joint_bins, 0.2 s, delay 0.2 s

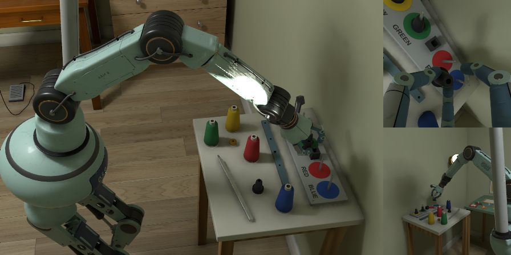R joints -6 39 82 35 20 19, 687 132 140, 51 27 -82, 69 -70 20, 30, tips 0 -19 147, 28 16 147, -14 10 147. Torso joints 251. Base. Camera 537 -908 1198, -14 69 -71, 98 21 0

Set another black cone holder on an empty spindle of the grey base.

123 141 105 81 136 199 27 128 128 128 128 128 128 128 128 128 128 128 128 128
